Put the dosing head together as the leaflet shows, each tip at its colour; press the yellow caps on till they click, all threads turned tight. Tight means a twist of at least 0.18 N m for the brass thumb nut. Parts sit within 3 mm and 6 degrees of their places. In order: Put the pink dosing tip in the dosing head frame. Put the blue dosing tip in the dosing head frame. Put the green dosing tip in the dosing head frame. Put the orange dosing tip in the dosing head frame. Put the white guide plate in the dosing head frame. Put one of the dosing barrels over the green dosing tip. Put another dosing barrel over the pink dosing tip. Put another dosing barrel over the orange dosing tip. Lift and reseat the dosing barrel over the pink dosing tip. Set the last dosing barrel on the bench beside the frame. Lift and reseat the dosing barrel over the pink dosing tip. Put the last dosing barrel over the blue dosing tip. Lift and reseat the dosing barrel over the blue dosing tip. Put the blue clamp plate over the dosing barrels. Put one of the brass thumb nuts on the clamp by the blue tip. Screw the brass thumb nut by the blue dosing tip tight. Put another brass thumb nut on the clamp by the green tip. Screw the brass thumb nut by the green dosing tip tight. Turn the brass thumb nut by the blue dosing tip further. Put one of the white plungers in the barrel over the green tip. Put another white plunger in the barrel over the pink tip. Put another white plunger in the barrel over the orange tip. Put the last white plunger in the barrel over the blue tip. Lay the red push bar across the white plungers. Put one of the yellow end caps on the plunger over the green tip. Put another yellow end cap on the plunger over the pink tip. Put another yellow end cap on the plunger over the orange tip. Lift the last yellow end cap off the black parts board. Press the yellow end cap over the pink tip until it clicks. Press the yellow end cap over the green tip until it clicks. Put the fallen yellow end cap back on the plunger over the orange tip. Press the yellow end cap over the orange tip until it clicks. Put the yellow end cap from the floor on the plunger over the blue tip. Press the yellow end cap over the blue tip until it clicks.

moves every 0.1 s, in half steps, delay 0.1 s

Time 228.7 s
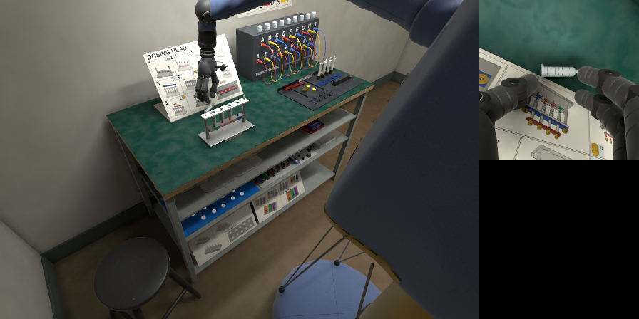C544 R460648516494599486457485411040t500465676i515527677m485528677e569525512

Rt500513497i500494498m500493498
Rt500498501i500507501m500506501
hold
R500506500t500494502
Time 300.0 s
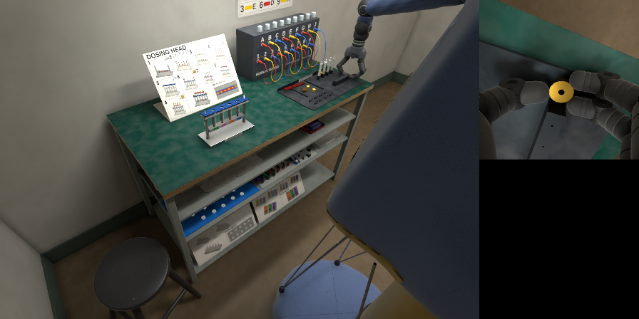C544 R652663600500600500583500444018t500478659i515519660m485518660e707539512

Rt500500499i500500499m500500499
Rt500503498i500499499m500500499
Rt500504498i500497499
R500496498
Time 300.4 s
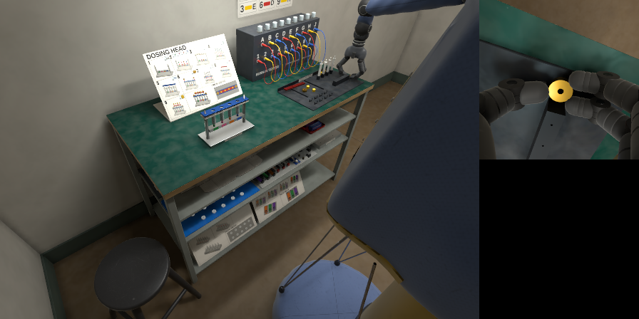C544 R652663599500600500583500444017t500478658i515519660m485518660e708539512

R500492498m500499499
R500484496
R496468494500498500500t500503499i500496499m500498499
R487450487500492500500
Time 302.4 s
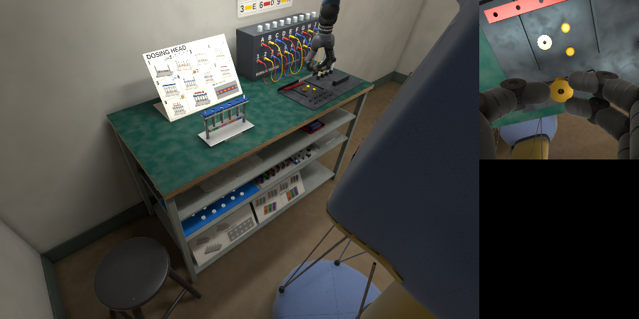C544 R586631549501600501591499542015t500479658i515518660m485517659e687522519

R417482435498458502500e437474517
R415482435498458502500e433472516
R416482433498458500500e429474516
R418484433498458500500e427478514
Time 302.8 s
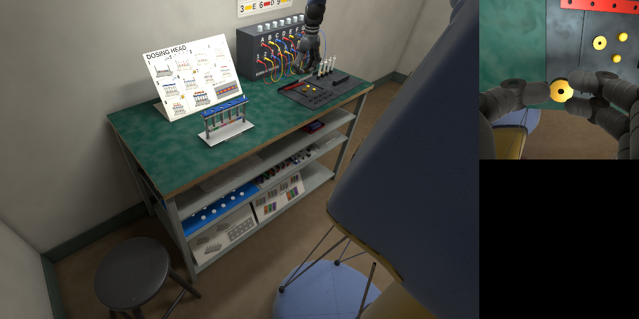C544 R568628535501600500573499569015t500479658i515518660m485517659e671515523

R417484435498458502500e425482512
R417484435500460502500e423482510
R416486433500460502500e417482508
R416486433500462500500e416482505
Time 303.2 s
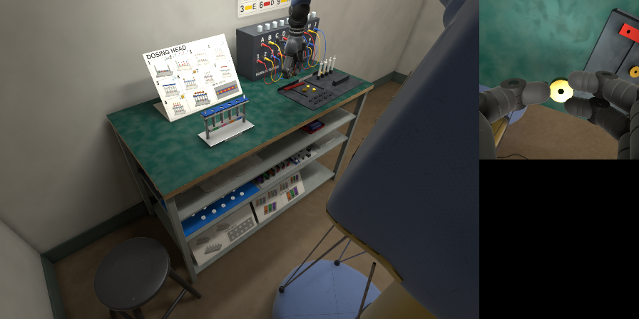C544 R549625521500600500547500588015t500479658i515518660m485517659e652509525

R416486433498462500500e414480501
R418488433498464502500e414482497
R419488436500466502500
R417490435500466502500t500504499i500495498m500497500
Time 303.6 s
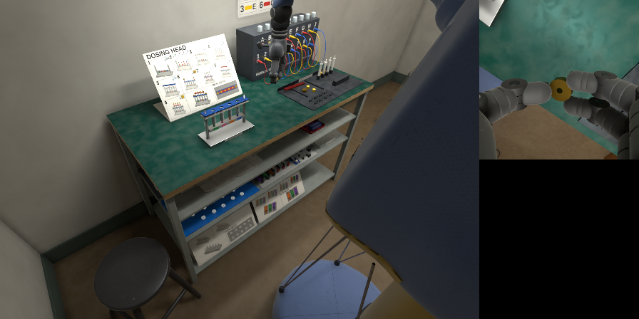C544 R530623507500600500520500598013t500480658i515517659m485516659e631504525

R417492435500468500500
R416492433500470500500e405488485
R417494435498474502500t500505497m500497499e411490481
R423498438498476502500
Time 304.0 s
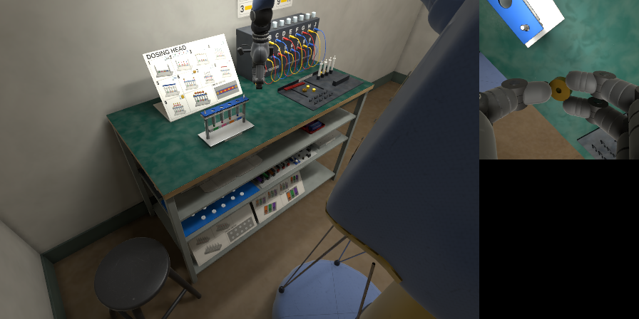C544 R511622492500600500497500600013t500480659i515516659m485515660e610501521

R439504451500482502500
R460510468500488500500
R479510481500482500500
R494504492500464502500
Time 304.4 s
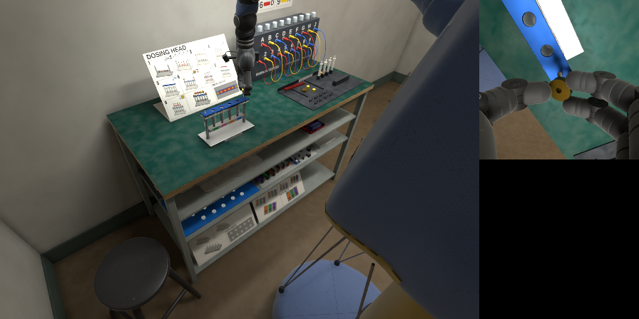C544 R501624485501600500483500599012t500480659i515516659m485515660e598501518

R502498496500464502500
R502496498
hold
R498498498500500500500
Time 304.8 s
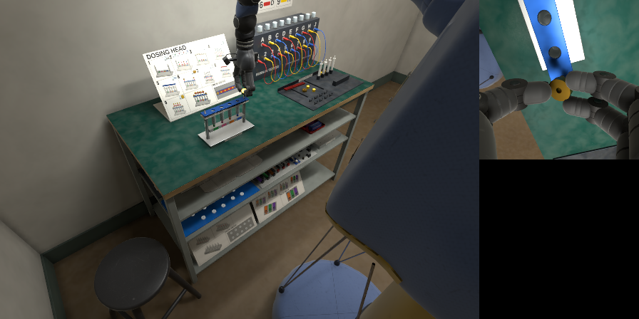C544 R501624485500600500468500595012t500480659i515516659m485515660e598501518

hold
hold
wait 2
R502498498
hold
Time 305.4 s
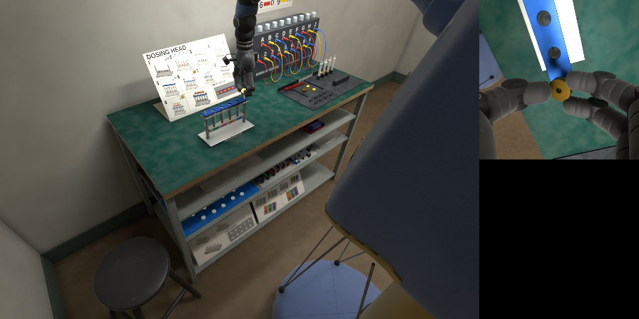C544 R502625485500600500468500595012t500480659i515516659m485515660e598501518

hold
hold
R498498498488506497500
R498498500478514495500
R500498502474518493500
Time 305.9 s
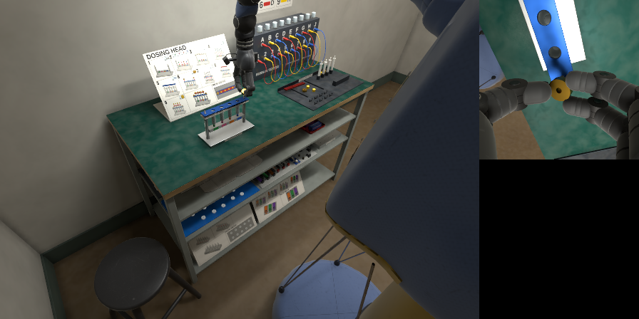C544 R501625485501600494471506595012t500480659i515516659m485515660e600504519

R500498500472518492500
R498498498472516492500
R498496498474516495500
R498498500474516495500
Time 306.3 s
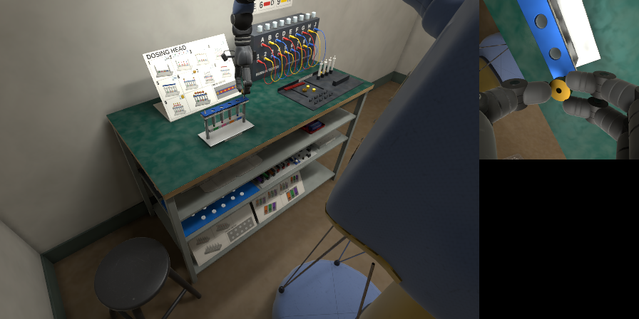C544 R501625485505596473484527595012t500480659i515516659m485515660e603511522

R500498500474516493500e507532510
R500498498484510495500
hold
hold
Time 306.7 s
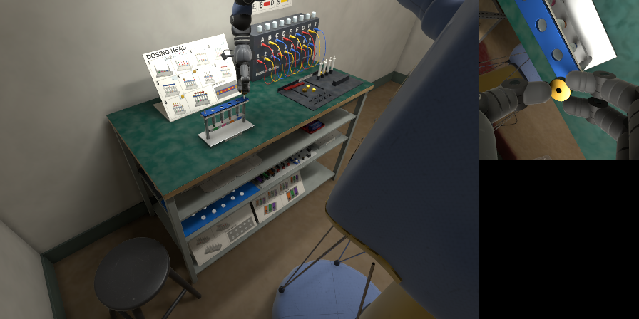C544 R501625485505591459494541591012t500480659i515516659m485515660e604515524

hold
R500498498
hold
R500500498
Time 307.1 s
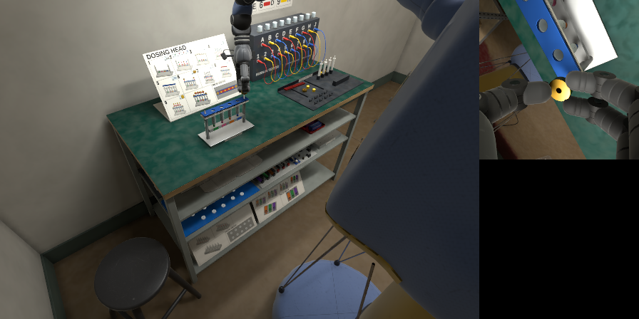C544 R501625485505591459494541591012t500480659i515516659m485515660e604515524

hold
hold
Rt500506497i500496500m500497499
hold
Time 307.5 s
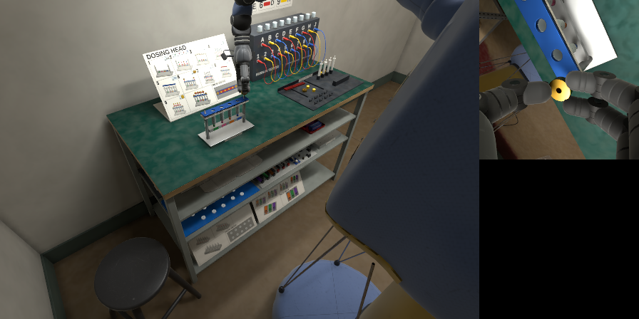C544 R501625485505591459494541591012t500480659i515516659m485515660e604515524

hold
R498500496502500502500
R498502496
R500502498
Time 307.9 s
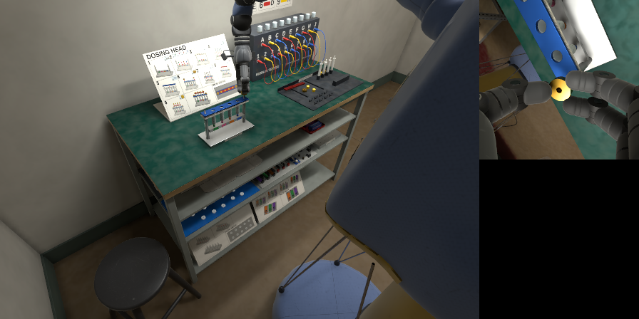C544 R501625485504591460494541591012t500481659i515516660m485515660e604515524

R500502498
R500502496
R500502496
R500502496t500505497
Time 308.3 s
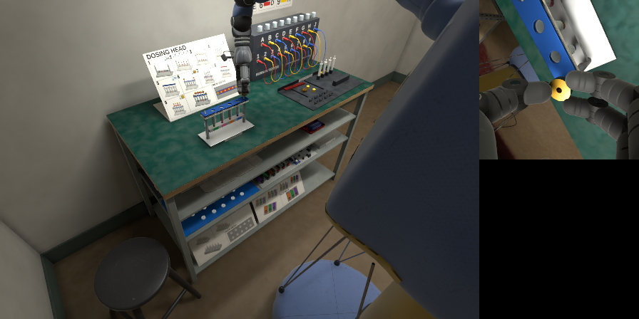C544 R501626485504591460494541591012t500481659i515516660m485515660e604516524

R500504496t500504497i500497498m500498499
R500504496
R500506496i500497499
R500506496
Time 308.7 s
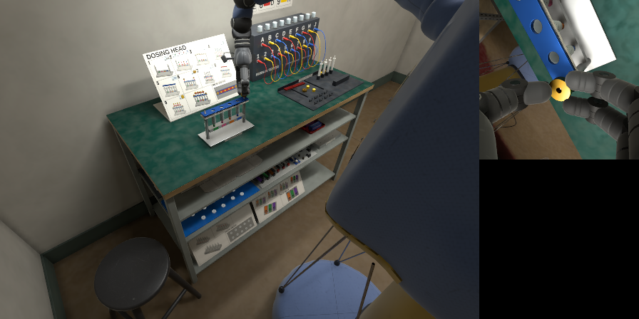C544 R501628485504591460494541591012t500481659i515516660m485515660e604516524

hold
hold
Rt500505497m500497499
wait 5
Rt500502499i500498500m500499500
R500496498t500499500i500499500m500499500
Rt500498500i500501500m500502500
Rt500497500i500503500m500503500
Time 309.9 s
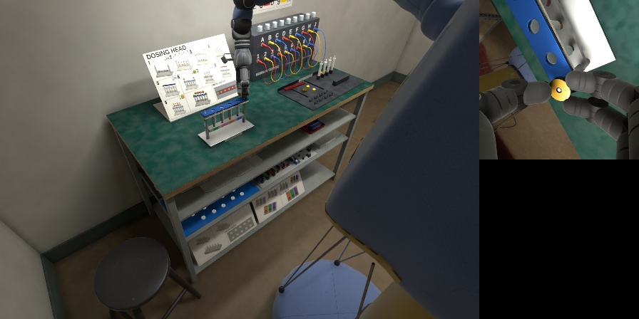C544 R501628485504591460494541591014t500479659i515516660m485516660e604517524

Rt500496500i500505500m500505500
Rt500495500i500507500m500507500
Ri500506500
Rt500499500
Ri500501500
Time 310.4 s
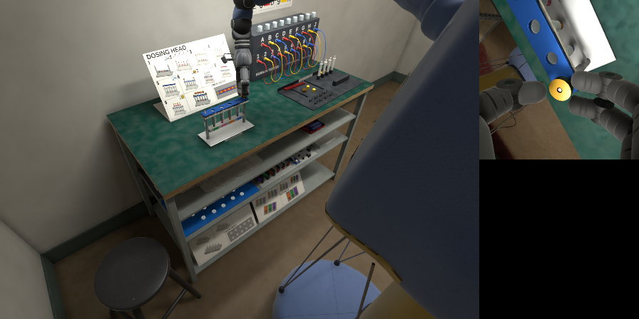C544 R501628485504591460494541591026t500475659i515523660m485523660e604517524

hold
R500498496504498502500
R500498496508496502500
R500498494516490505500
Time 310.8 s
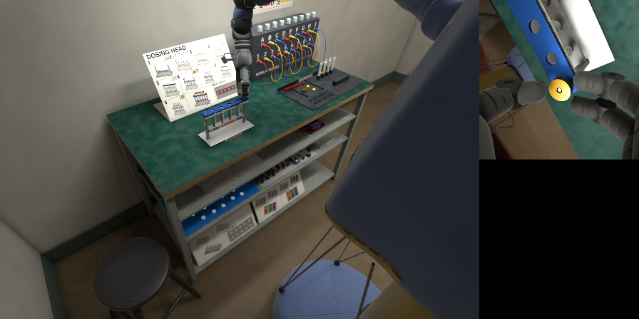C544 R501629485504593462492538592026t500475659i515524660m485524660e604516524

R500500494524486505500
R500500494530482506500
R500500494532480508500
R500500494534480508500
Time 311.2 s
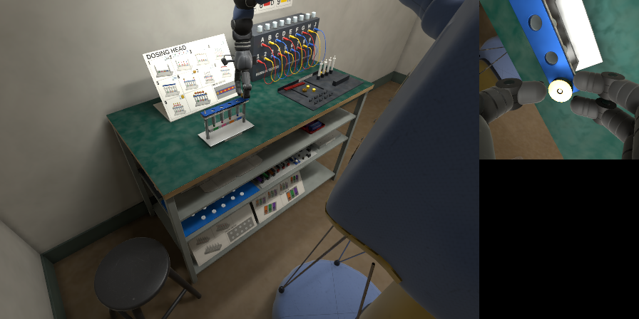C544 R501629485502598482478518596026t500475659i515524660m485524660e601509521

R500498496532482508500
R500498496524486505500
R500498498512492503500
R498498498504498500500
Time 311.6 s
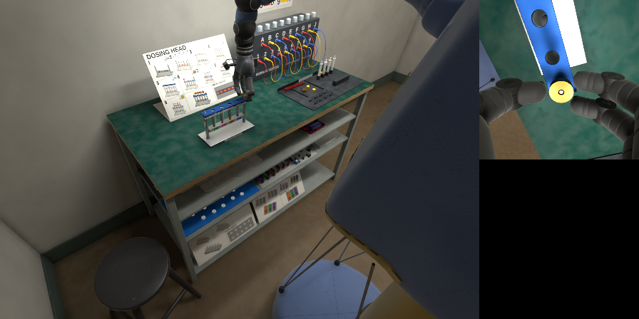C544 R501630485499600500468500595026t500475659i515524660m485524660e597504519

R500498498
hold
R500498496t500506500i500495500m500495500
R500498496500502500500
R500498496i500495500m500495500
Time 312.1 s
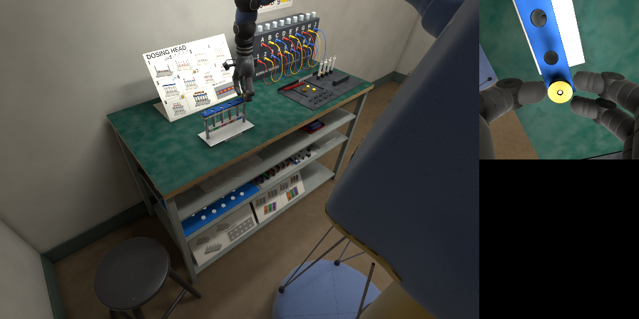C544 R501630485500600500468500595021t500478659i515522660m485522660e597504519

R500498498500504500500t500498499i500495500m500495500
R500498498500526500500t500499499i500499500m500499500
R498498498500562500500t500501498i500499499m500499499
R498500496500586500500t500505498i500499499m500498498e500520506
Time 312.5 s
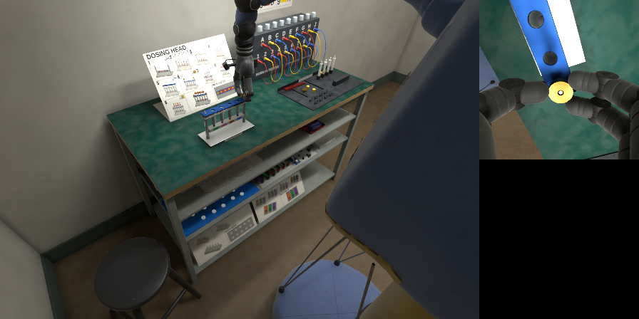C544 R501630485499600500484500599018t500477659i515518660m485519661e597507520

R498498496502594500500t500505498i500498499m500497498
R498498498502596500500i500498499
R500498498500598500500t500505498i500497499m500496499
R500498498500596500500
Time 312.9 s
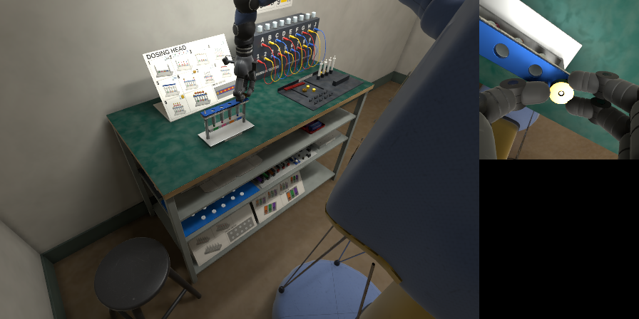C544 R501630485499600500553500585016t500479658i515518660m485518660e598511521

R500500498500598500500i500497499e502522506
R500498498500598500500i500497499
R500498498500596500500
R500498500500596500500
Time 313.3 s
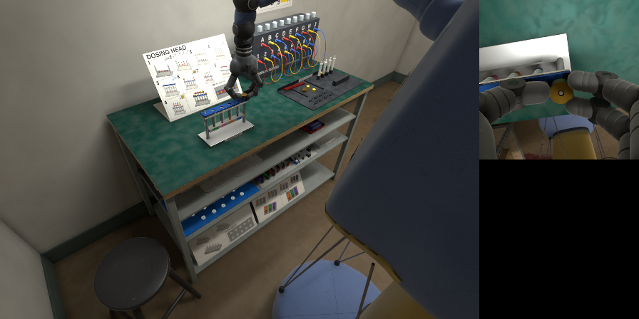C544 R500630485500600500597500526016t500479658i515518660m485517660e598516522

R500498500500596500500e504522506
R500498498502594500500
R502498498502592500500e504514504
R502498498500592500500e500484496
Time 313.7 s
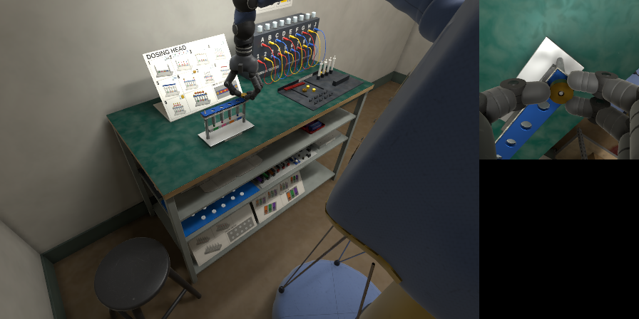C544 R500630486500600500589500455016t500479658i515518660m485517660e599519523

R502498498500590500500
R502498496500590500500e502508502
R502498498500590500500
R502498498500588500500
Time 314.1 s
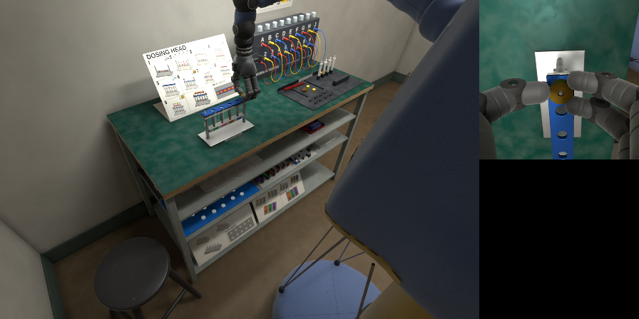C544 R501630486500600500539500408016t500479658i515517660m485518660e599519523

R500498496500590500500e500490498
R500498496500588500500e496478494
R500498496500588500500
R502498496500590500500e504516504
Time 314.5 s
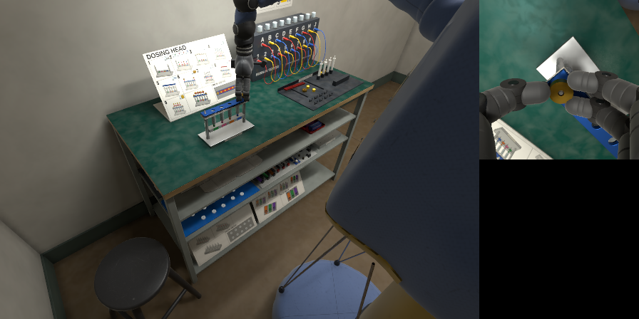C544 R501630486500600500472500404016t500479658i515517660m485518660e599518523

R502498496500590500500
R500498496500590500500e500502500
R500498496500588500500e498484496
R500498494502588500500
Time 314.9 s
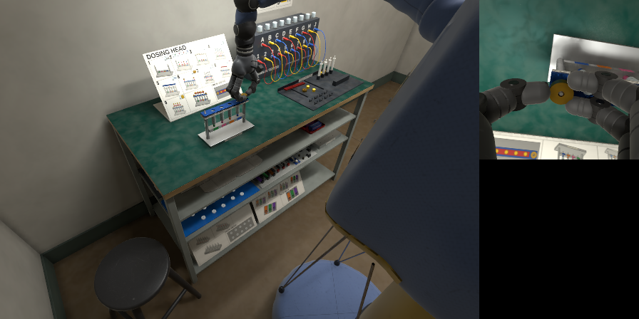C544 R501630486500600499417499444016t500479658i515518660m485518660e599517523

R500498496502590500500e500518504
R500498496500592500500
R498498496500588500500e502518504
R498498496500588500500e498484496
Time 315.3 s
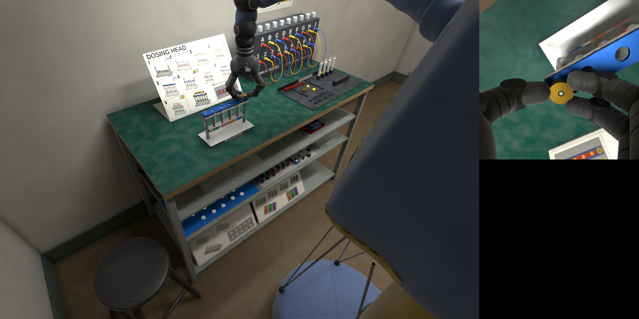C544 R501630485500600500400500510016t500479658i515517660m485518660e599520524

R498498496500590500500e498480496
R498498496500590500500
R500498498500564500500t500504499m500496498
R500498498500526500500
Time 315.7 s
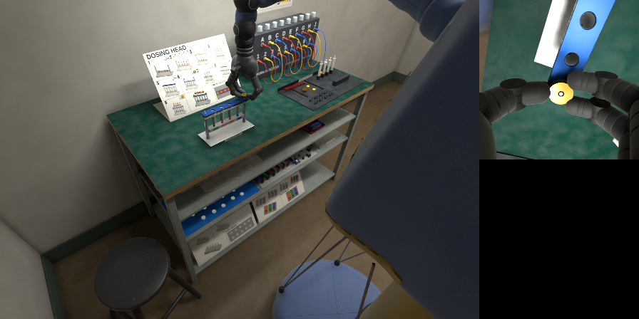C544 R501630485500600500428500569016t500479658i515517660m485518660e599519524

hold
hold
Rt500503499i500498499m500497499e502488498
R500498498500492500500t500501500i500499500m500499500e496470492
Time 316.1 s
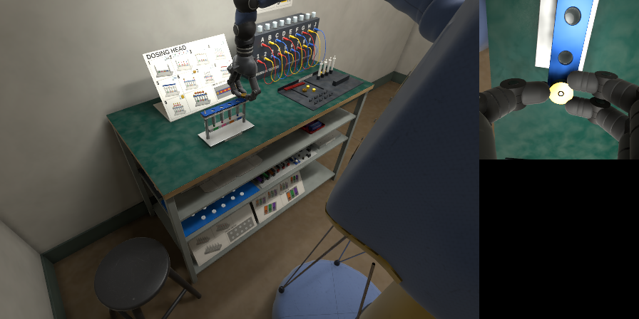C544 R501630485500600500432500573016t500479659i515517660m485517660e599518523

R500498498500464500500t500499500i500501500m500501500e497462490
R500498498500434500500t500497500i500503500m500503500
R500498498500418500500t500496500i500504500m500504500e498480494
R500498498500410500500i500504500m500504500
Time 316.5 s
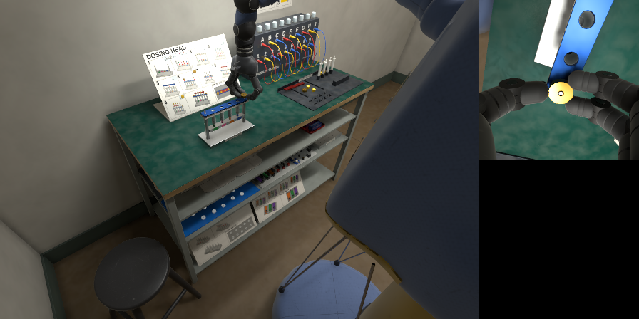C544 R501631485500600500411500545020t500477659i515519660m485519660e598511521

R502498498500408500500m500504500
R500496498500408500500i500502500m500502500e498482494
R500496498500408500500
R498496498500408500500e496480494
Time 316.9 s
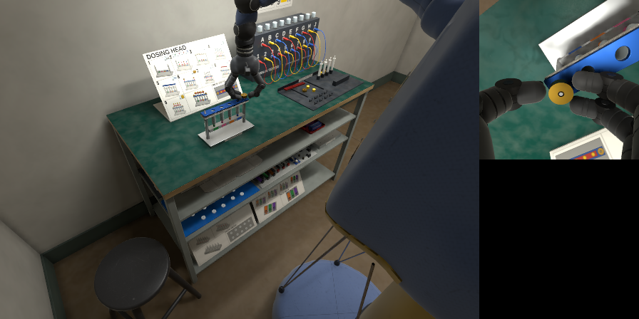C544 R501630486500600500403500476026t500474659i515523660m485523660e597506520

R500498498500408500500t500501500
R500496498500412500500
R500498498500414500500
R500498498500412500500
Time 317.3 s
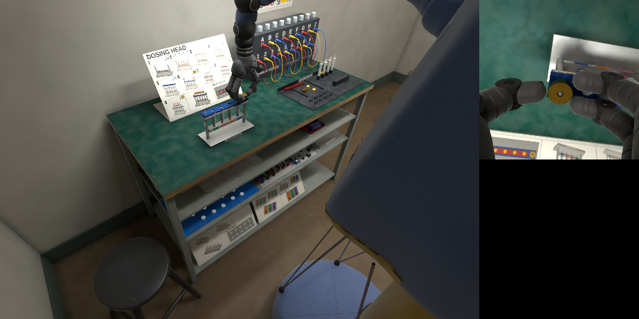C544 R501630486500600500441499419026t500475659i515523660m485523660e596502518

R498496498500408500500
R498496498500404500500
R498498496500402500500e493480490
R498498496500402500500
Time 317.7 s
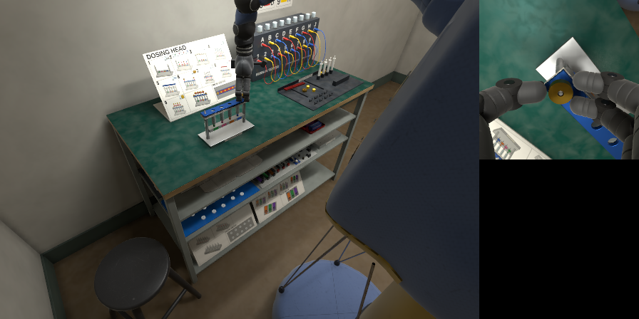C544 R501630486500600499509499400025t500475659i515523660m485523660e595498516

R498496496500404500500
R498496498500404500500e493476488
R500498496500404502500
R500496496500402502500e493474486
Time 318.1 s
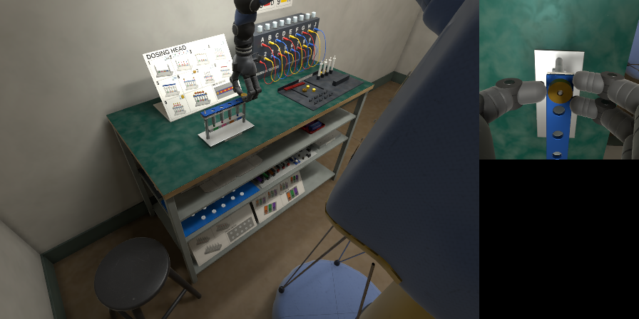C544 R501630486500600500574500433025t500475659i515523660m485523660e593493513

R500496496500404500500
R498496496500406500500
R498498496500404500500e489476483
R500498496500404500500
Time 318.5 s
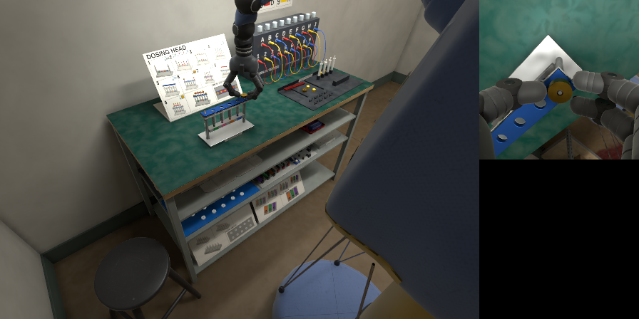C544 R500630485500600500600500501025t500475659i515523660m485523660e591486509

R500496496500402502500
R502496496500404500500e491476483
R502498496500402500500
R500496496500404500500e487474479
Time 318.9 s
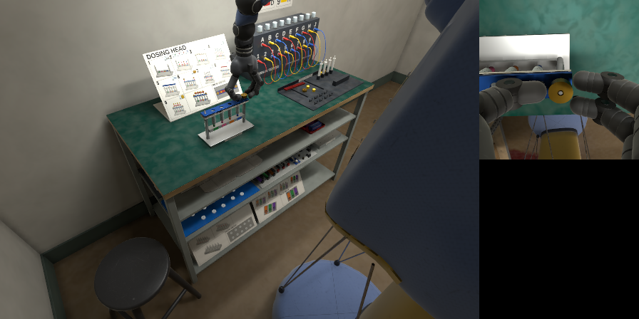C544 R501630485500600500573500569025t500475659i515523660m485523660e589480505

R502498498500404500500
R502496496500402500500e487474479
R502498496500402500500
R500496498500404500500e485476477
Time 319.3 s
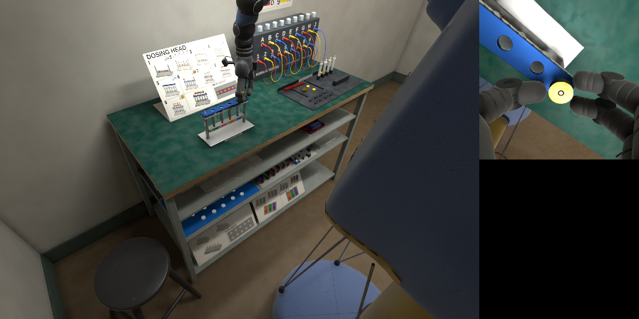C544 R501630485500600500506500600025t500475659i515523660m485523660e586473499

R500496498500426500500
R502496496500466500500
R502498498
hold
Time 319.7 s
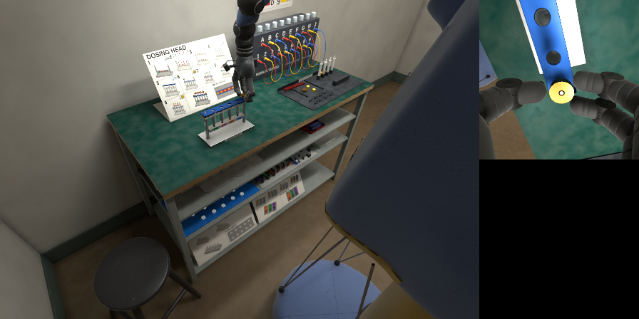C544 R501630485500600500463500593025t500475659i515523660m485523660e584471497

hold
R498496496t500505500i500495500m500495500
R496496498500502500500e505518516
R498498498500504500500t500505500i500495500m500495500
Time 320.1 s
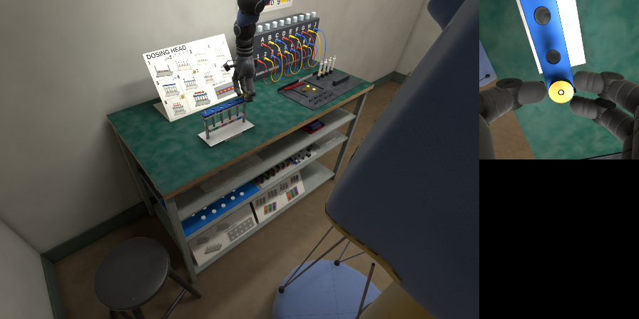C544 R501630485500600500464500593021t500477659i515521660m485521660e585472498

R500500498500510500500t500499499i500495500m500495500
R500498498500542500500i500499500m500499500
R498498498500578500500t500501498i500499499m500499499
R498498498500594500500t500504498i500499499m500498498
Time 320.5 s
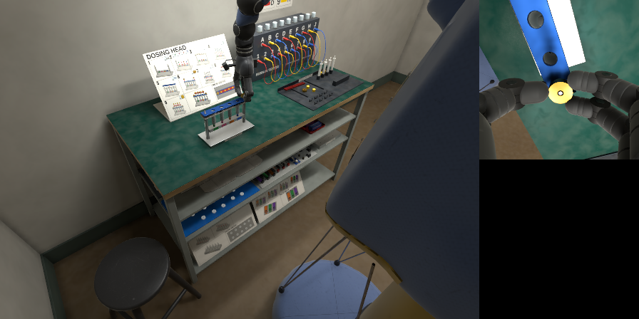C544 R501630485500600500487500599018t500477659i515518660m485518661e587476501

R498498496502598500500t500505498i500498498m500497498e511530523
R498498496502598500500i500498499
R498498498500598500500t500505499i500497499m500496499
R498498500500596500500e509532523
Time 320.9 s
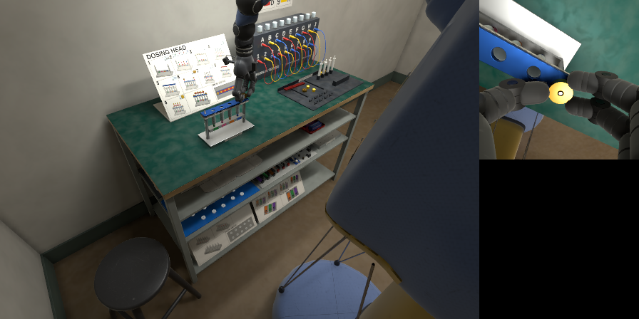C544 R500630485500600500558500581016t500479658i515518660m485518660e590482507

R498498500500596500500
R498498498502596500500
R500498500502598500500m500496498e507530518
R500498500500596500500
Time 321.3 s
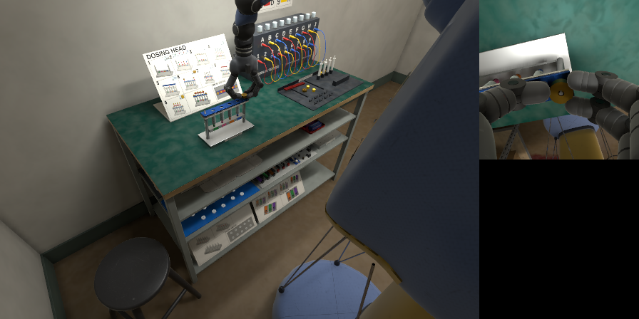C544 R500630485500600500598500520016t500479659i515518660m485517660e592488511

R500498498500598500500
R500498500500598500500e509530517
R500498498500596500500
R500498498500598500500
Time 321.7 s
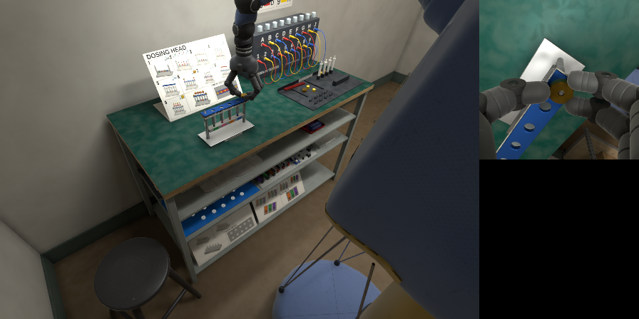C544 R500630486499600500585500448016t500479659i515518660m485518660e594494514

R500498498500596500500e505526512
R502498498500596500500
R502498498500596500500
R502498498500596500500e505530512
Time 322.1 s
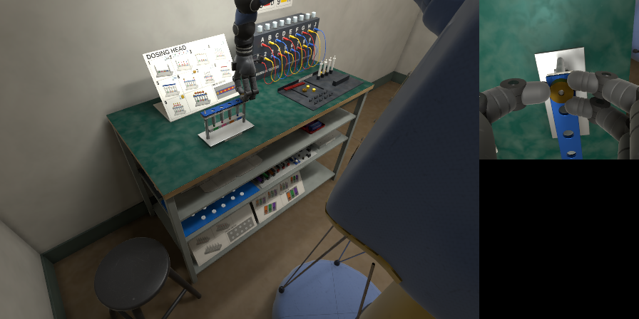C544 R501630486499600500527500404016t500479659i515518660m485517660e596501517

R500498496500592498500
R500498496500592498500
R500498496500592500500e505526510
R500498496500594500500
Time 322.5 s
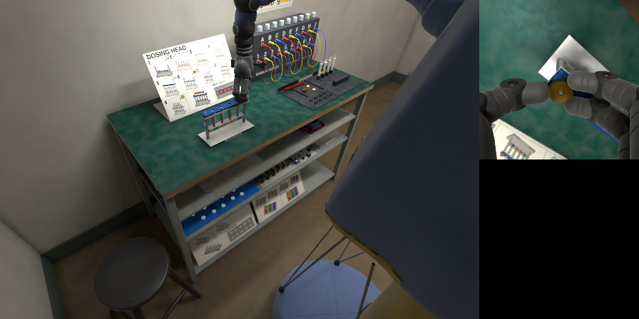C544 R501630486500600500457500410016t500479659i515518660m485517660e597505519

R500498496500592500500e504524508
R500498496502592500500
R500498496502592500500
R500498496500592500500e504524508
